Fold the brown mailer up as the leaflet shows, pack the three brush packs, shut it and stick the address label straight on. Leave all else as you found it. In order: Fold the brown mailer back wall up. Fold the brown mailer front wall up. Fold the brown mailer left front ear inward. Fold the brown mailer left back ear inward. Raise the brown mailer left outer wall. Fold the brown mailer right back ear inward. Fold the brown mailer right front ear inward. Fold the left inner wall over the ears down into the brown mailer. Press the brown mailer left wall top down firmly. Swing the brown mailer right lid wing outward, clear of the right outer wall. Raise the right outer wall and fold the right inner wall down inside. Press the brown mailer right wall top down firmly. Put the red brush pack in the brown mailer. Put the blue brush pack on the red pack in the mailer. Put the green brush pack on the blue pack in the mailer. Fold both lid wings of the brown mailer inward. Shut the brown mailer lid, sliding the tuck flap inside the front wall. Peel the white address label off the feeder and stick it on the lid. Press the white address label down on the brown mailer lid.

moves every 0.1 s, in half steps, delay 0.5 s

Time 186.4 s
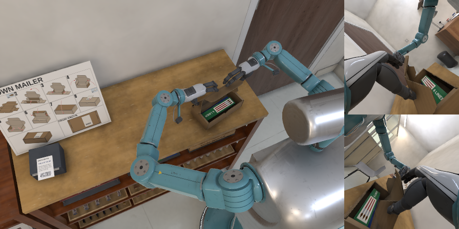C560 R575752435444577469438437454087t515495624i521597625m504597626e666741418 L546752418554577533429563468087t515505624i521403625m504403625e488733329

R512538480519484504500t499502500i501497501 L511540479510516515500i501503501
R510536488515488501500t499501500m501499500 L511540483509514512500t504496501m501505501
R505522496510494498500t499504501i500496501m501497501 L507530491t506495502i501503501m501507501
Rt500506501i500496501m500496501 L506516498t507494502m500508501
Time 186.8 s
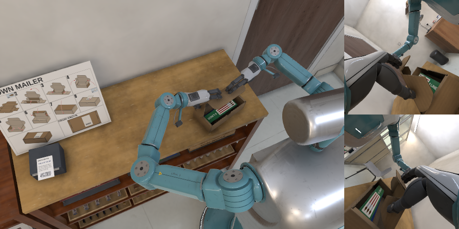C560 R578757430445579473446442439086t516497625i520599625m504599625e668743416 L549756414550579535420557483087t514503624i520401625m504402625e489734327

Lm500509501
R500502500500500500500t500504500i500498500 Li500499500m500505501
Rm500497500 Lt504491502i499502500m500503501
Lt503490502i499503501
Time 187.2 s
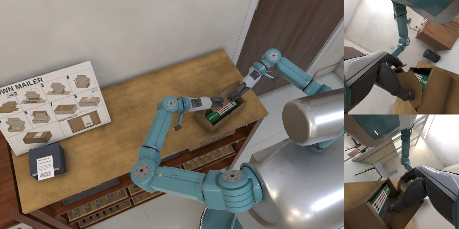C560 R580762428446581477453448429085t516498625i521595626m504601625e669745415 L550761410546581537414551494090t512505623i521403626m504398625e489736326

R505498507t500503500i500499500 Li500503500
R519490516m500498500 Lt502494501i500503500m500505500
R536480527t499504500i500498500m500498500
R551474538t499505500i500497500m500497500e528476513
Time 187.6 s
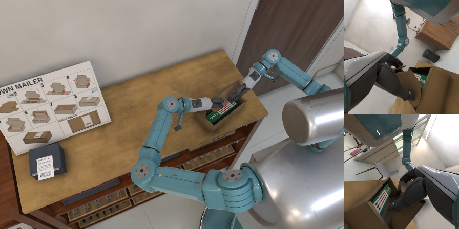C560 R580763427446581478453449428079t516502625i521592626m504599626e669745415 L550762410546581537414551494089t512505624i521404626m504399625e489735326

R558474544497502499500t499506500i500496500m500497500
R558476544494508496500t500506500i500495500m500496500
R550482541490520491500t500496499i500504499m500499500
R535492536484536485500t500497499i500500499m500495500 Lt502495501
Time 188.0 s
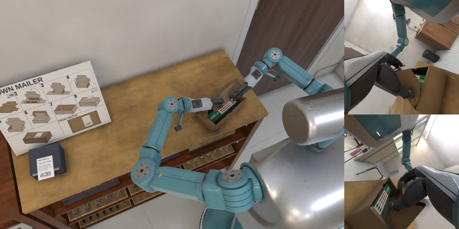C560 R584761431446581478453449428074t516504625i521591626m504596626e671744416 L550762410546581537414551494085t512502625i521405626m504399625e489736326

R521500528476548481500m500495500
R511502517482538486500
R505502507492516495500t500513499i500492500m500496499
Rt500499500i501500500m500499500
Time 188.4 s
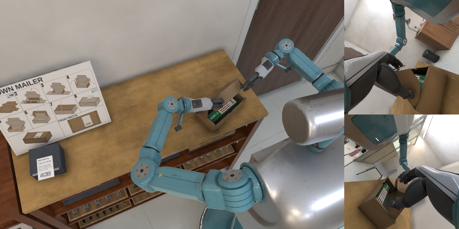C560 R596756440447582479446447434065t515510625i521587626m504593626e678739418 L550762410546581537414551494084t512502625i521406626m504399625e489736326

Rt500498500i500501500 Lt501496501
Ri500504500 L500500500500500500500
Rt500497500
hold
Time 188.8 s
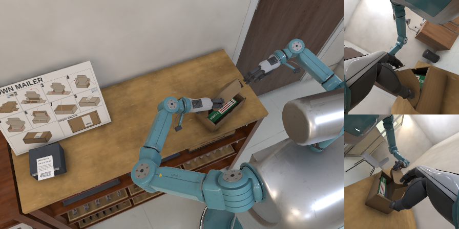C560 R599756444450584481428447456066t515507624i521587625m504588626e685739415 L550762410546581537414551494084t512501625i521406626m504399625e489736326

hold
hold
R503502507493518492500 Lt501496500
R506502515484538485500
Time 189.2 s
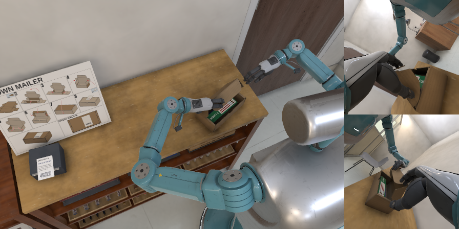C560 R599756444449584481428447456065t515507624i521587625m504587625e685739415 L550762410546581537414551494084t512502625i521406626m504399625e489736326

R509506518476550481500
R506510517472556478500 Lt501495501i500503501m501505501
R501512513470560477500 Lm501504501
R496516506470560477500
R489520500470560477500 Lm500504500
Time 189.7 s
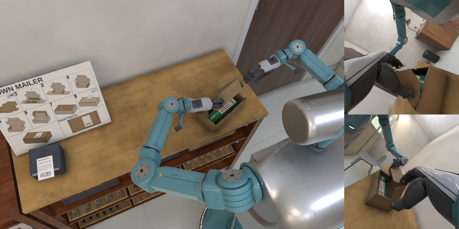C560 R599756445451585482422448465066t515507624i521587625m504587625e687739415 L550762410546581537414551495084t512502625i521406626m504399625e489736326

R483524494470560477500
R477528485470560477500
R473530480472560478500
R471530479472560478500
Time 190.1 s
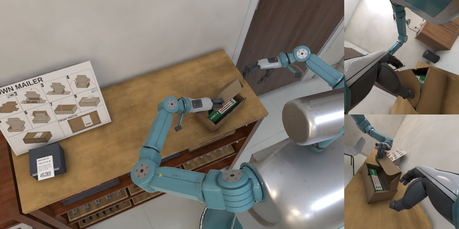C560 R600759448460590483409463517066t515507624i521587625m504587625e697736412 L550762410546581537414552495083t512501625i521406626m505400625e489736326

R474528482473558480500
R483518489482538487500
hold
hold
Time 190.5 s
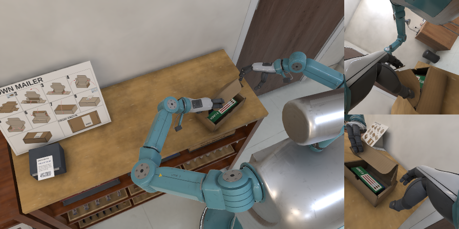C560 R596765445468592479422486561066t515507624i521587625m504587625e697734413 L550762410546581537414551494083t512501625i521406626m505400625e489736326

hold
hold
hold
R501500502
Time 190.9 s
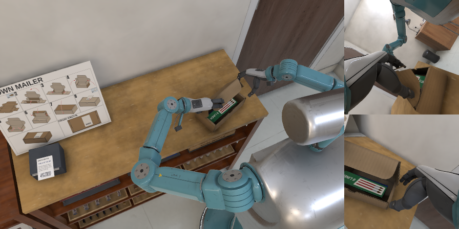C560 R592769442470592476441502581066t515507624i521587625m504587625e691738414 L550762410546581537414551494083t512501625i521406626m505400625e489736326

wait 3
R489508504505512502500
R479514508509522507500
R482518503511516511500
R490516497510504509500
R494512496506492504500
R494514496502484499500
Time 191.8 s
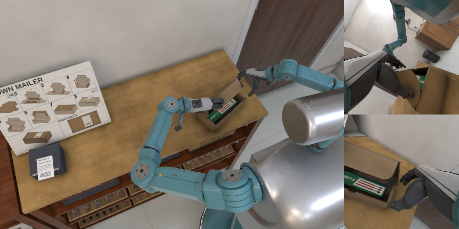C560 R592769443470592477442501581066t515507624i521587625m504587625e690738414 L550762410546581537414551494083t512501625i521407626m505400625e489736326

R492514497499482498500
R492516497499482496500
R492516497496486495500 Li501503500m499504501
R494518496493490494500t500502501
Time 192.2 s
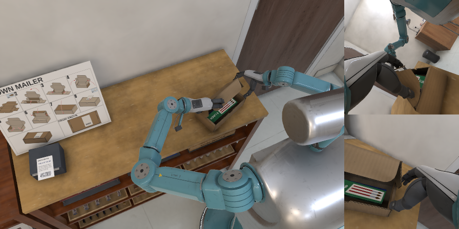C560 R589771444462592486449492586066t515506624i521587625m504587625e690742412 L550762410546581537414551494082t512501625i521407626m505401625e489736326

R497520497493494494500 Li501502500
R497520497493498492500t498502501 Lt501495500
hold
Rt497502500
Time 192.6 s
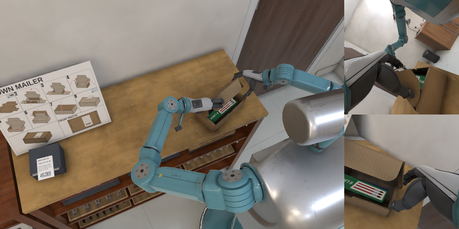C560 R588771443467592480438494578067t516505624i521587625m504587625e688740414 L550762410546581537414551494082t512501625i521407626m505401625e489736326

Lm500503500
Rt497503500 Li499501500
Ri501499500 Lt501498501i499500500m500502500
Rt497503500 L497496499499494496500t502499500i499499500
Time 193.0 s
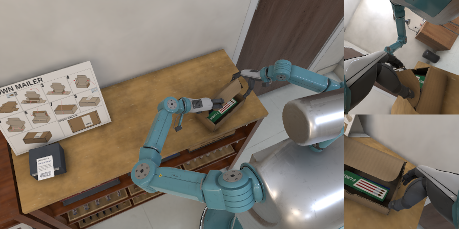C560 R588772443471592475436501577067t517506625i521588625m504587625e686739415 L550762410546581537414551495082t512501625i522408626m504401625e489736326

L493486492495486493500t502500500i500498500m500501500
L489478489494482490500m500502500
Rt496504500 L489476489494480485500t502500500m500501500
R499516496500498500500 L493476492494478485500
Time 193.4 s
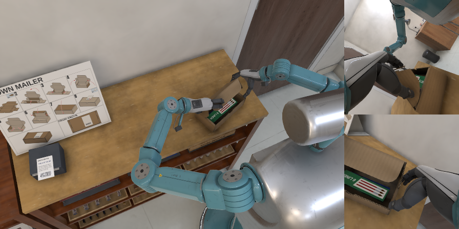C560 R587772443472593474436502577067t516505625i521588625m504587625e686739416 L550762410546581537414551495081t512500624i522407626m504401625e489736326

L494476496494476485500t501503500i499499499m500502500
R498516494500496500500 L495476504494476485500
R498514494 L498478507494476483500
R498514494500494500500t496504500 L502482510494478483500i500499500
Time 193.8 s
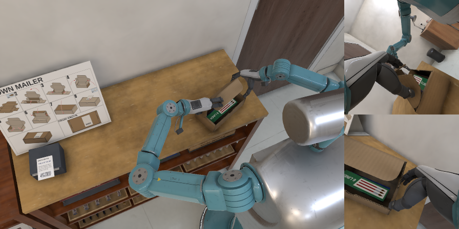C560 R587772443472592474436502577067t516505625i521588625m504587625e686739416 L549757408548579539420557483082t514500625i522404626m504401625e487735320

L504490509494482485500
R498514494502496499500t496504499i501498500 L505496507497484486500
L507498506497486486500
L507500506496488489500
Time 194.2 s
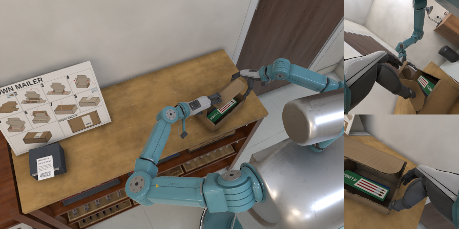C560 R587772443473592473435503576067t516506625i521588625m504587625e685738416 L548753408548576544429564469085t515503624i521404625m504403625e485734315

R499512496500498500500t496505500 L507502508496490491500
L507502508499492492500
Ri500498501 L509502507499494492500
L509502507498494494500
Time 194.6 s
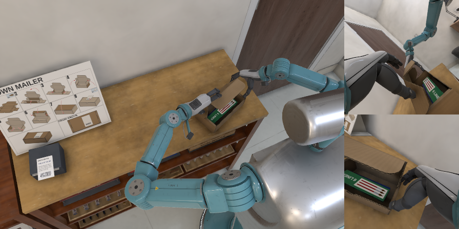C560 R587772443473593473434503575067t515506624i521588625m504587625e685738416 L549750410551571548443570456085t515503624i521403625m504403625e485734312

L511502506499496496500t501496501
L514504508499500498500e500496511
Rt498504501 L516506509499502503500t503494501
Rt499504501 L518510508500504504500t503492501
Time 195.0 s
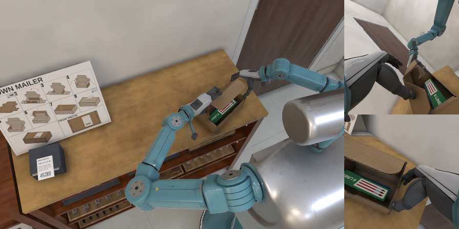C560 R587772443473593473433503575066t515506624i521588625m504587625e685738416 L551750411552569550451572452088t515506624i521403625m504403625e486735311

Rt500503501 L522512507500504506500t503491502
Ri501499500 L522510507500504504500t504490502
Rt502503501 Lt505489502
Rt503503500i501499499
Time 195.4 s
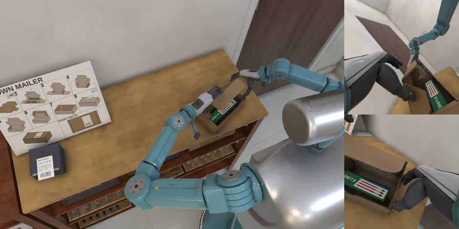C560 R587772443473593473433502575065t513507624i521587626m504587625e685738416 L552750412551570550451571450091t513509623i521403625m504403625e485733313

Lt506487502
Rt504502500 L514508508t506486503
Lt507486503
R498514494t505502500 Lt507485503
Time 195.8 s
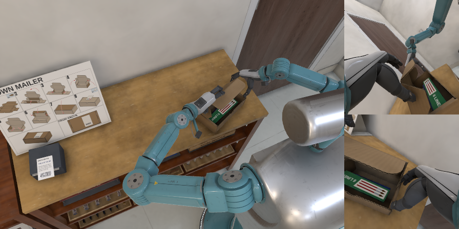C560 R587772443474593473433503574065t512507625i521587626m504587625e685738416 L553751412548573548447568449090t512508623i521403625m504403625e484729316

L511506506t507484503
Rt506502501 L507504508t507483502
Rt506502501i501500501 L502504512t506483502
Rt507502501 L501502513t505483502
L499498513
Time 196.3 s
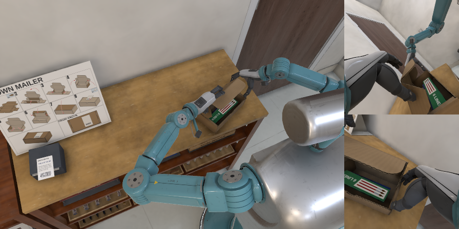C560 R587772443474593473433503574065t512507624i521587625m504587625e685738416 L553751412548574548446568449089t514507624i521403625m504403625e484729316

Rt507502500 L494494511t501491501
L494496511t500494501
L496498512t499496500
Rt503501500 L500498511t498498500
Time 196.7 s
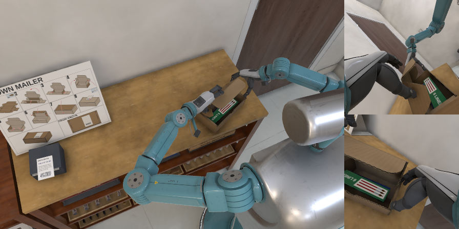C560 R588772443474593473433503574065t513507625i521587625m504587625e685738416 L553751414549573548447568450081t519498625i521403625m504403625e484731316

L500498506t497499500
Rt501501500 Lt497500500
Rt500501500i500501500 Lt497500500
Rt499501500 Lt497500500
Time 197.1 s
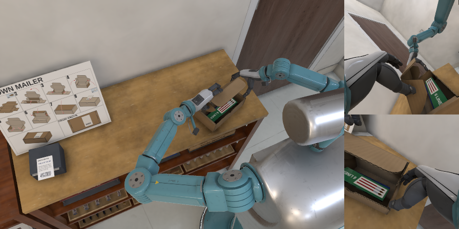C560 R587772443473593474433502574065t518507624i521587626m504587625e686738416 L551750416549572548447569450078t519496626i521403625m504403625e485732317

Rt498500500
Rt497500500 Lt498499500
hold
Rt496500500 L498504507494498500500t498499500
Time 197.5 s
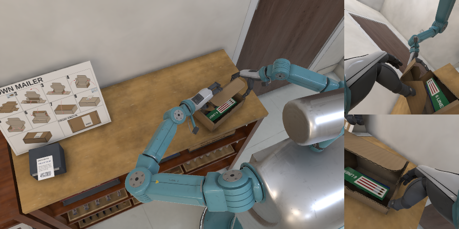C560 R587772443473593474433501575065t519507624i521587626m504587625e686738416 L551750416550572548448569450082t517500625i521403625m504403625e485732317

L496512512482492498500t498498500
Rt496500500 L494516517474488499500
L493518520471486498500
Rt498499500i500501500 L494516517474488499500
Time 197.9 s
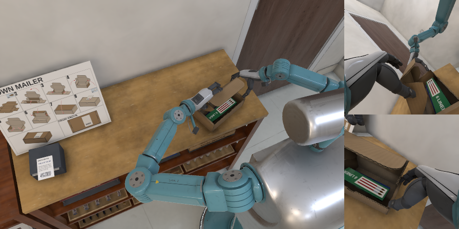C560 R587772443473593474433501575065t518507624i521587626m504587625e686738416 L551750416550572548448569450084t516502625i521403625m504403625e485732317

Rt500499500 L499516509482494503500
Rt501499500 L503516501491502505500e498480516
L507516495501506508500e500496506
Rt502499500 L510514492506510510500t500497500e501504502
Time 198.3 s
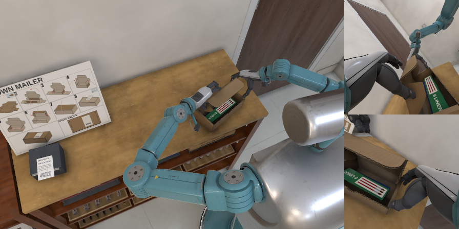C560 R587772443472593474433501575065t514507624i521587625m504587625e686739415 L550753418547579539453560435086t515504624i521403625m504403625e483724322

L513512489508510510500
Rt501500500 L511512489508510510500
Ri499502500 L510512488508510510500
L510512488511510511500t501498500
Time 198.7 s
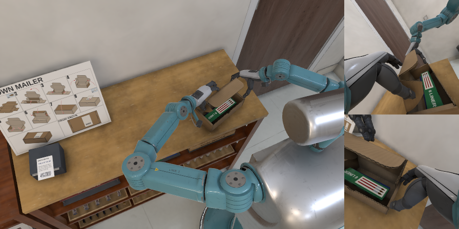C560 R587772443472592474433501574066t514506624i522587625m504587625e686739415 L550756419544584533451553431085t514503624i521403625m504403625e482720325

L508514488511510511500t501498501
L508514488511510511500i501502501
L508514488509510512500
L506516489509510512500
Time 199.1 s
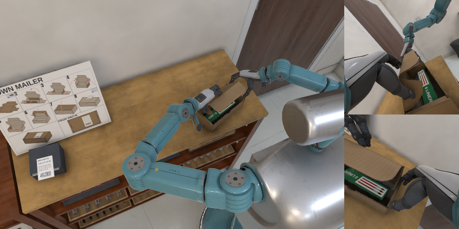C560 R587772443472593474433501574066t515506624i521587625m504587625e686739416 L552759416540585535442553438085t514503624i521402625m504403625e482721325

L506516489509510512500i501503500
L505512492506508510500
hold
Lt499497500
